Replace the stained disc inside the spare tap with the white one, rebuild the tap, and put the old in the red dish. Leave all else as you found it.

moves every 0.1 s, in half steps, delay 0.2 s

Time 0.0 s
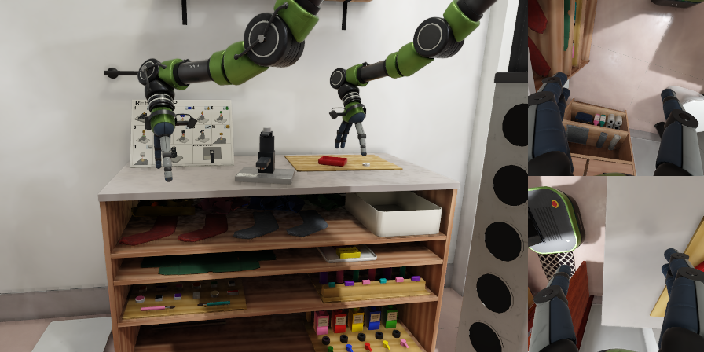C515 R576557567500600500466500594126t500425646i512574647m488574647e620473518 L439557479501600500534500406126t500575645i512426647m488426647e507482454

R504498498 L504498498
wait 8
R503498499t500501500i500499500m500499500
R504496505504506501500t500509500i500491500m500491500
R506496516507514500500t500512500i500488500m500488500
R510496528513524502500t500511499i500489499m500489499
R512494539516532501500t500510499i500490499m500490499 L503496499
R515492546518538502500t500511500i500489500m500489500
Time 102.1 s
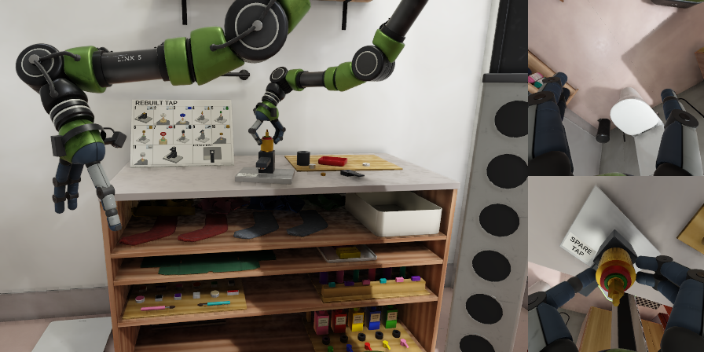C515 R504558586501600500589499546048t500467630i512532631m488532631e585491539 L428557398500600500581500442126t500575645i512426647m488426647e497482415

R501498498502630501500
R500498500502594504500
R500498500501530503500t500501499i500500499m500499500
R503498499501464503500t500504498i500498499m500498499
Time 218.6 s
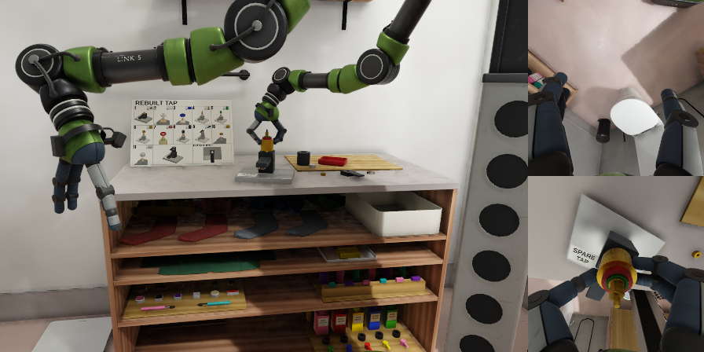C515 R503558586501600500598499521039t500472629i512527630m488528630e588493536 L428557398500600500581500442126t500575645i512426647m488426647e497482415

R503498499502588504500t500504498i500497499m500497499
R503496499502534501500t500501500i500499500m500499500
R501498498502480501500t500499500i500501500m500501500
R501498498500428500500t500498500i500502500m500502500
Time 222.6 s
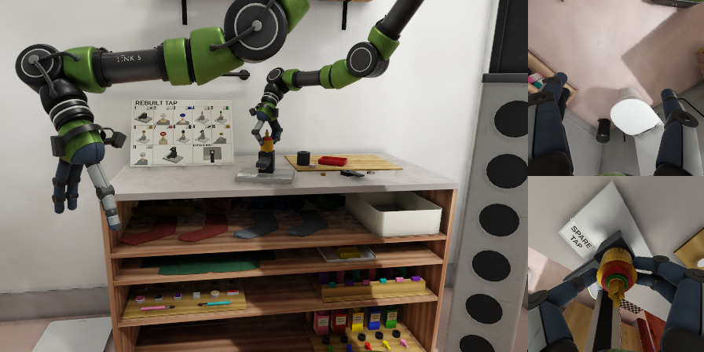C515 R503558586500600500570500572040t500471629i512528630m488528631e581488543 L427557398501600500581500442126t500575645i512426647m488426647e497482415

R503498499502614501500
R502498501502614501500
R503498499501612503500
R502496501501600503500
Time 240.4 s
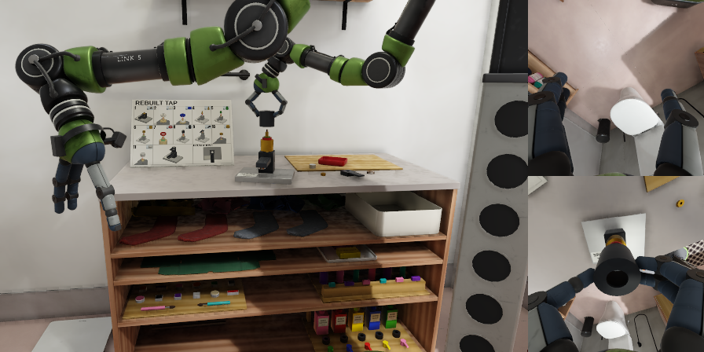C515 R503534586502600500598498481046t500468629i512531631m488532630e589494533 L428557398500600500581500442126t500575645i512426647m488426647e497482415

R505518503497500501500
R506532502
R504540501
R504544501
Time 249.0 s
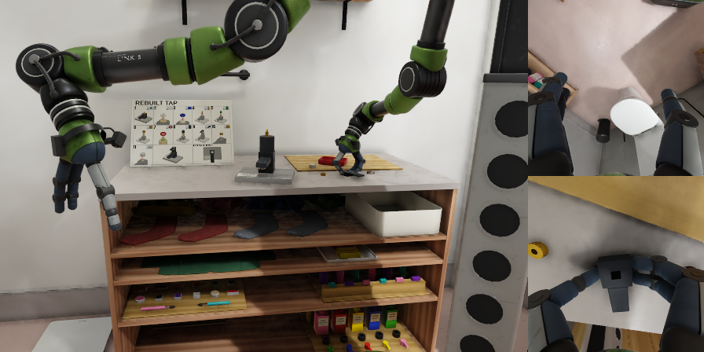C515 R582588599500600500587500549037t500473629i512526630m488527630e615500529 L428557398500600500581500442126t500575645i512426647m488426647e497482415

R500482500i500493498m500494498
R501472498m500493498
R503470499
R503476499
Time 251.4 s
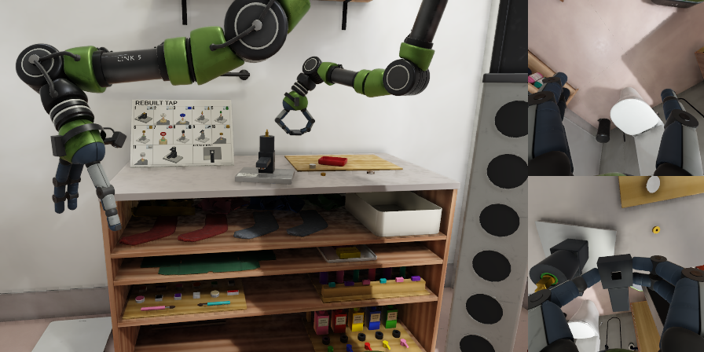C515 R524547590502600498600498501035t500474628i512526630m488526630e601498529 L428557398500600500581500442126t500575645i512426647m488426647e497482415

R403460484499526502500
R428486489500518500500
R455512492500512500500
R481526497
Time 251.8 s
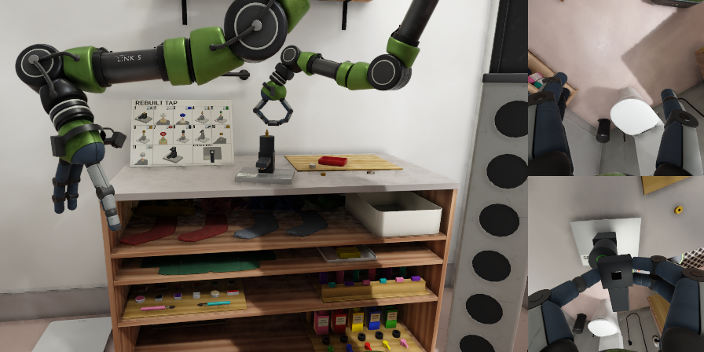C515 R505540587502600497599497485035t500474628i512526630m488526630e591495533 L427557398500600500581500442126t500575645i512426647m488426647e497482415

R494528498
R502522501
R504520501
hold
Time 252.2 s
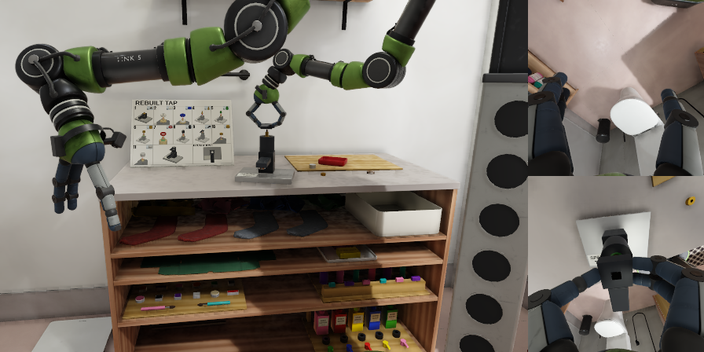C515 R503544586502600497599498483035t500474628i512526630m488526630e589494533 L428557398500600500581500442126t500575645i512426647m488426647e497482415

hold
Rt500507498m500493497
R503500499
hold
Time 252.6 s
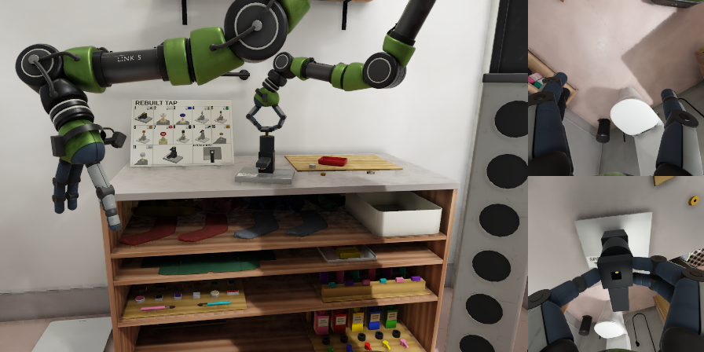C515 R503546586502600497599498483035t500474628i512526630m488526630e589494533 L428557398500600500581500442126t500575645i512426647m488426647e497482415

hold
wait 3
R503498499501500503500
R504498498502500504500
R504500498
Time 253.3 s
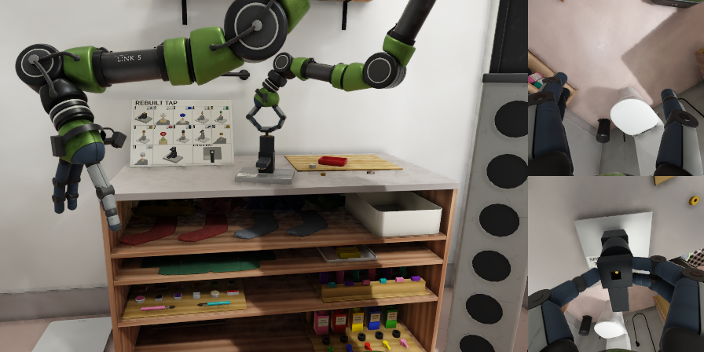C515 R503546586501600498599498483035t500473629i512525630m488526630e590494533 L428557398500600500581500442126t500575645i512426647m488426647e497482415

R503502499
R503502499
R503504499
hold
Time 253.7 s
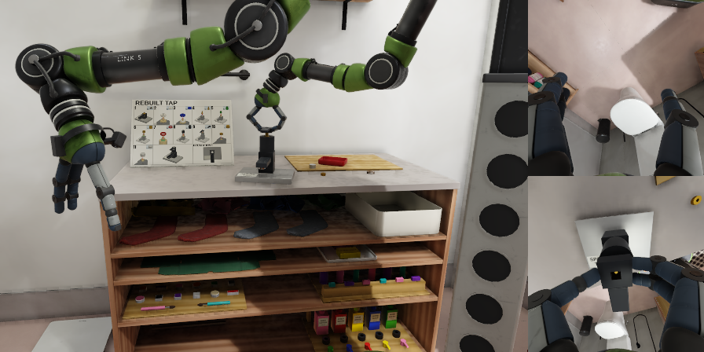C515 R503547586500600498599499483035t500473629i512525630m488526630e590495532 L428557398500600500581500442126t500575645i512426647m488426647e497482415

hold
hold
hold
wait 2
R504498501
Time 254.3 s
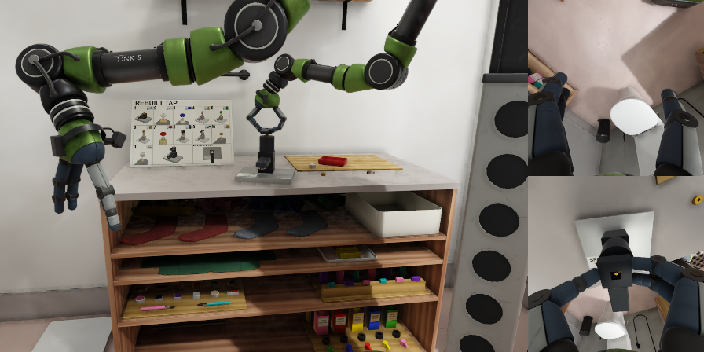C515 R504547586500600498599499483035t500473629i512525630m488526630e590495532 L428557398500600500581500442126t500575645i512426647m488426647e497482415

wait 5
R503504499
R503510499
R503514499
R503514499t500505498i500495498m500495498
R503510499t500502499i500498499m500498499
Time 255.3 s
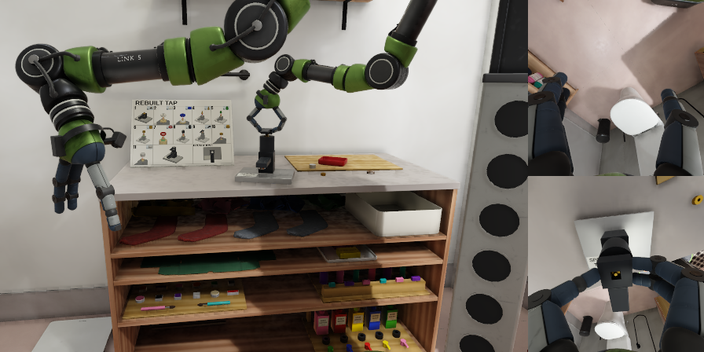C515 R504548586500600498599499483035t500473629i512525630m488526630e591495532 L428557398500600500581500442126t500575645i512426647m488426647e497482415

R503506499t500499500i500501500m500501500
Rt500498500i500502500m500502500
Rt500497500i500503500m500503500
Rt500496500i500504500m500504500
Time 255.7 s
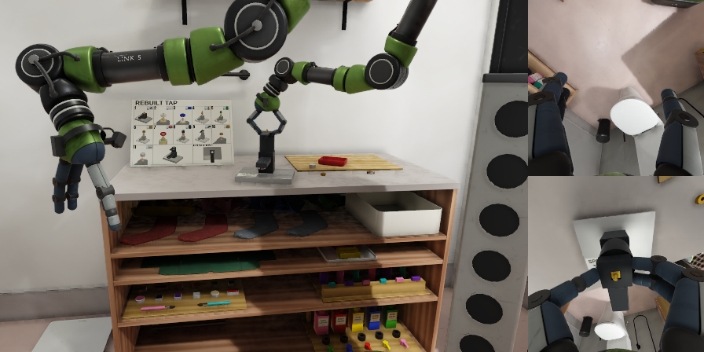C515 R504550586500600498599500483037t500472629i512526630m488527630e591495532 L428557398500600500581500442126t500575645i512426647m488426647e497482415

R503500502m500503500
hold
hold
Ri500501500
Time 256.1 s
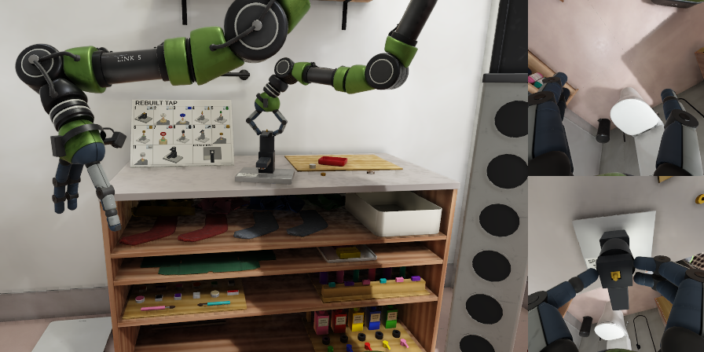C515 R504550586500600498599499483045t500468629i512530630m488530630e591495532 L428557398500600500581500442126t500575645i512426647m488426647e497482415

R503496499
R503486499
R503472499
R509444501500498500500
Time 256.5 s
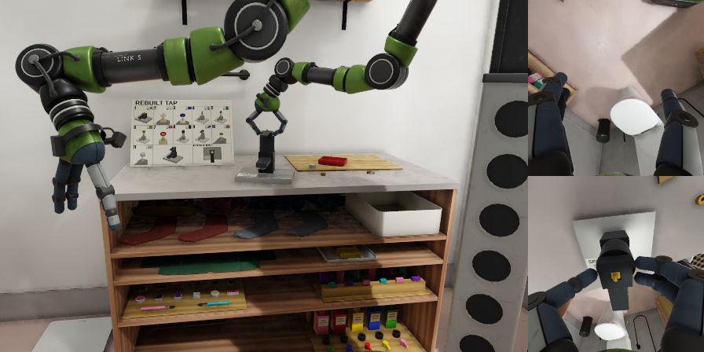C515 R504550586500600498599499483046t500468629i512531630m488531630e591495532 L428557398500600500581500442126t500575645i512426647m488426647e497482415

R517426504499492502500t500504500i500496500m500496500
R539434506499480502500t500511500i500488500m500488500
R563458510499468502500t500511500
R581488512500458500500t500501500i500499500m500499500
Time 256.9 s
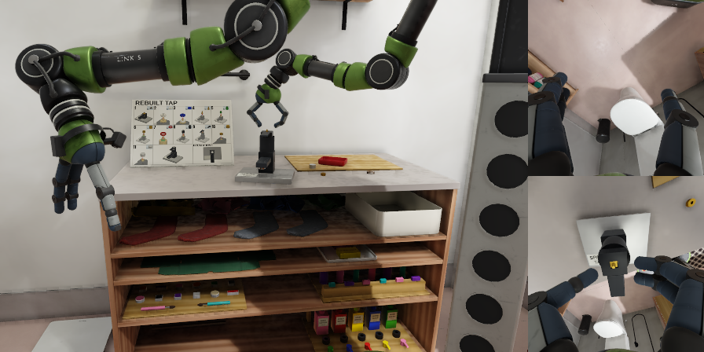C515 R506540586500600498599500487038t500472629i512527630m488527630e592495532 L427557398501600500581500442126t500575645i512426647m488426647e497482415

R586506516500454500500t500504498i500497499m500497499
R587516517500452500500t500500501i500499500m500499500
R587522517501452503500t500504499i500496499m500496499
R588524515501454503500t500506498i500495499m500495499
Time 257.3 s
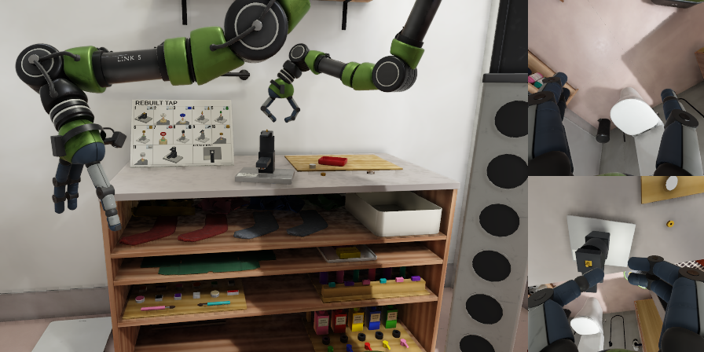C515 R519539589500600498599500512026t500478628i512521630m488521630e598497532 L428557398500600500581500442126t500575645i512426647m488426647e497482415

R588526515500454500500t500502501i500498501m500498501
R587528514500454500500t500501500i500499500m500499500
R587534514500452500500t500503499i500497499m500497499
R587544514500452500500t500500501i500500501m500500501
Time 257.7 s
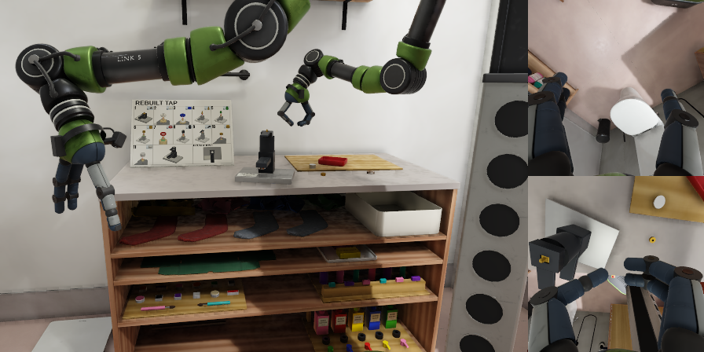C515 R533543591499600499592501539020t500481629i512518630m488518630e603498531 L428557398500600500581500442126t500575645i512426647m488426647e497482415

R586552516500454500500m500501501
R579562514500458500500i500501501
R572570511500462500500
R558576510500468500500
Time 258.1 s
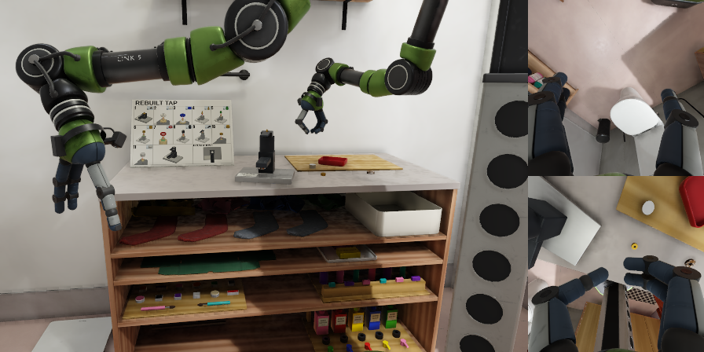C515 R549553594499600499577501564019t500481629i512518631m488518630e607499531 L428557398500600500581500442126t500575645i512426647m488426647e497482415

R546580506500476500500
R534582506502482501500
R526584505502488501500
R518586502502492501500
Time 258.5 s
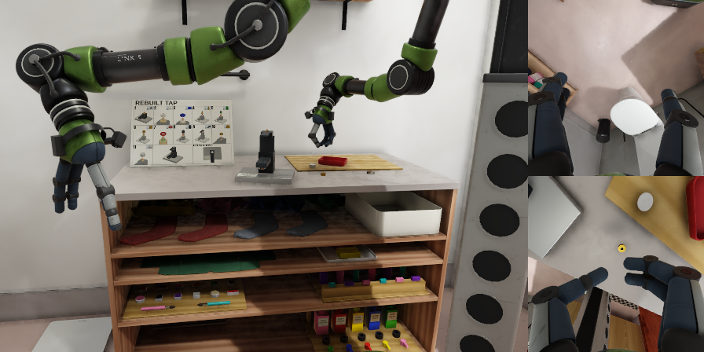C515 R555565595499600499568502573019t500481629i512518631m488518630e608499533 L428557398500600500581500442126t500575645i512426647m488426647e497482415

R509584501
R506572499
R503554499
R503530499
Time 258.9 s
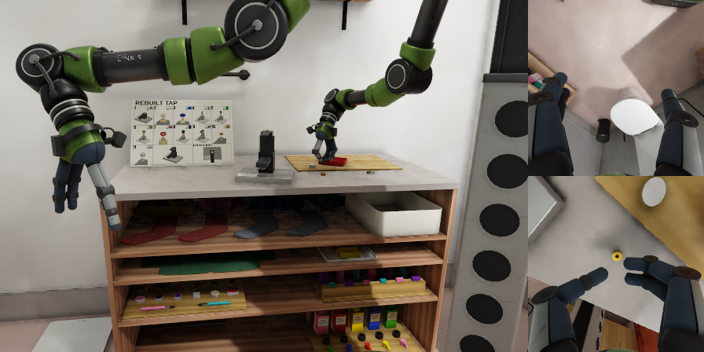C515 R557579595499600499565502576019t500481629i512518631m488518630e607498536 L428557398500600500581500442126t500575645i512426647m488426647e497482415

hold
hold
hold
hold
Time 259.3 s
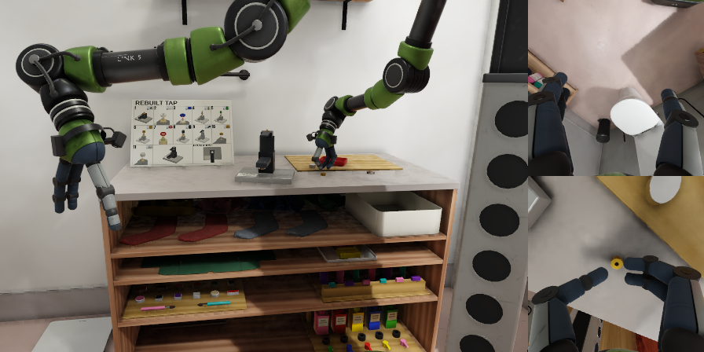C515 R557583595499600499565501576019t500481629i512518631m488518630e606498537 L428557398500600500581500442126t500575645i512426647m488426647e497482415

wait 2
R501508498
R501516498
R501524498
R501528498
R503526499
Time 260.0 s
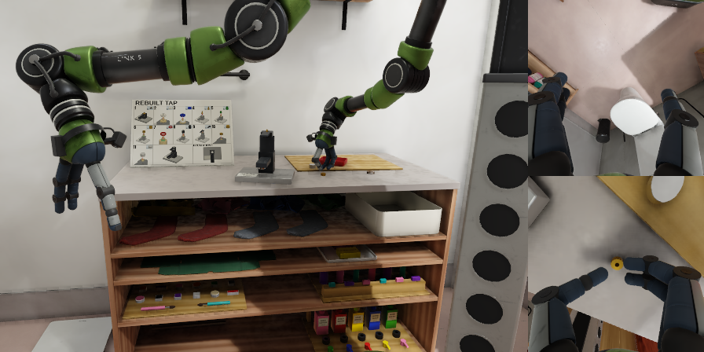C515 R557585595499600499565501576019t500481629i512518631m488518630e606497537 L428557398500600500581500442126t500575645i512426647m488426647e497482415

R503520499t500504500i500496500m500496500
R502512501t500505500i500495500m500495500
Rt500505500i500495500m500495500
R503504499t500501499i500499499m500499499
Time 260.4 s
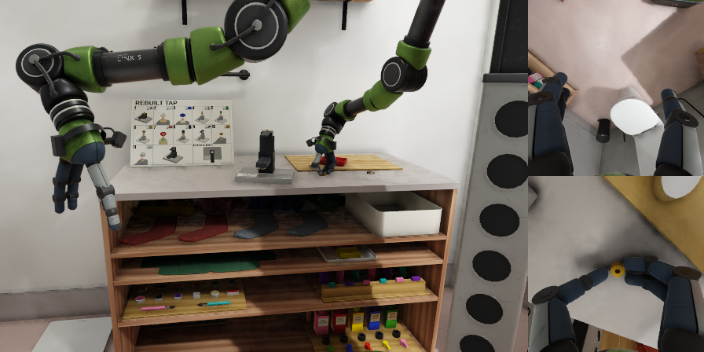C515 R557589595499600499565501576016t500483629i512516631m488516631e605497539 L428557398500600500581500442126t500575645i512426647m488426647e497482415

Rt500503499i500498499m500498499
Rt500504498i500497499m500497499
R503502499i500497499m500497499
Rm500497499
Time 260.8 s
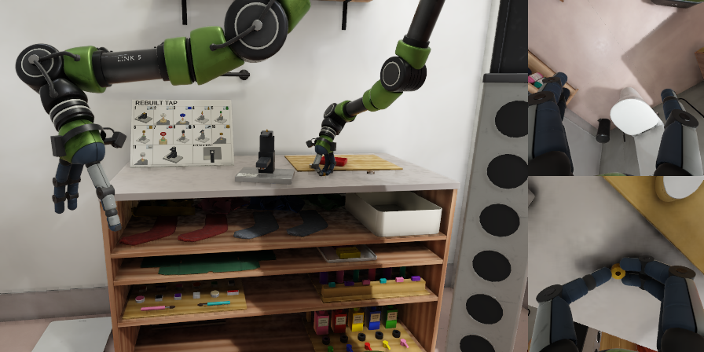C515 R557589595499600499565501576009t500487628i512513630m488514630e605496539 L428557398500600500581500442126t500575645i512426647m488426647e497482415

Ri500497499
R503492499
R503484499
R503474499
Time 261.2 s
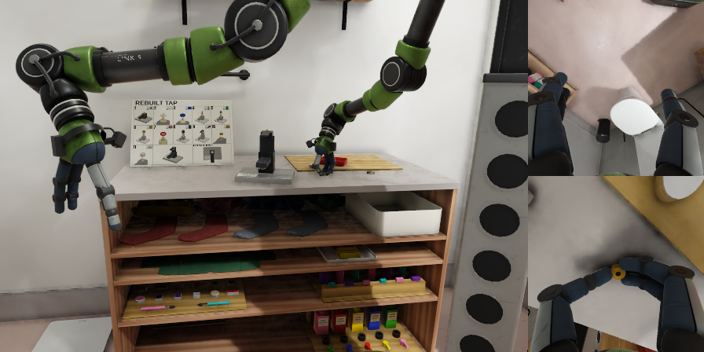C515 R557589595499600499565501576008t500487628i512512630m488513630e605497539 L428557398500600500581500442126t500575645i512426647m488426647e497482415

R503470499
R503476499
hold
hold
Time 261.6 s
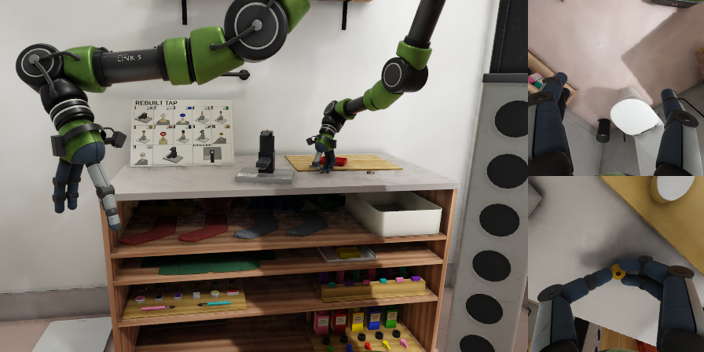C515 R557585595499600499565501576008t500487628i512512630m488513630e606497537 L428557398500600500581500442126t500575645i512426647m488426647e497482415

hold
hold
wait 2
R500500500
hold
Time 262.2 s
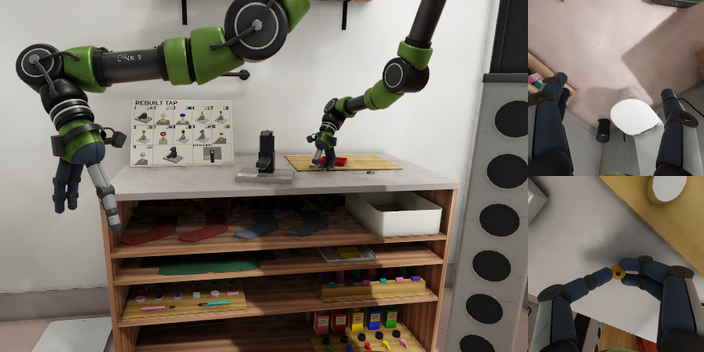C515 R557585595499600499565501576008t500487628i512512630m488513630e606497537 L428557398500600500581500442126t500575645i512426647m488426647e497482415

hold
Rt500502500i500496498m500497499
hold
hold
R501488498
